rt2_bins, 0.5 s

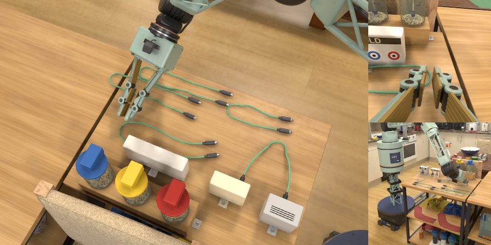R 910 344 802, -24 79 -56, 96 29 -1, 14. Base. Camera 381 519 1795, 36 -25 -90, -63 -78 -3

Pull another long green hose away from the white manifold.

0 125 142 112 127 128 137 235 128 128 128
